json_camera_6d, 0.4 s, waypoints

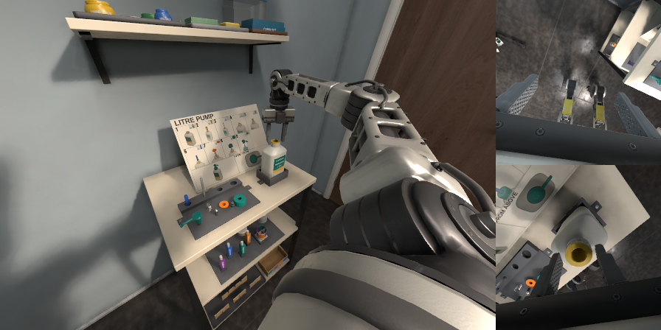R 110 -105 656, 0 83 55, 100 -5 8, 48. L -421 63 153, 0 83 56, 65 -42 63, 110. Base. Head -49 34. Camera 470, 0 -83 -55
{"right": {"position": [0.110, -0.105, 0.656], "rotation": [-0.093, -0.550, 0.830, 0.996, -0.053, 0.077], "gripper": 0.048}, "left": {"position": [-0.421, 0.063, 0.153], "rotation": [-0.756, -0.365, 0.544, 0.655, -0.419, 0.629], "gripper": 0.110}, "base": [0.000, 0.000, 0.000], "head": [-0.856, 0.588]}

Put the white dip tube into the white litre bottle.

{"right": {"position": [0.094, -0.117, 0.639], "rotation": [-0.094, -0.550, 0.830, 0.996, -0.053, 0.077], "gripper": 0.048}, "left": {"position": [-0.421, 0.063, 0.153], "rotation": [-0.756, -0.365, 0.544, 0.655, -0.419, 0.629], "gripper": 0.110}, "base": [0.000, 0.000, 0.000], "head": [-0.855, 0.588]}
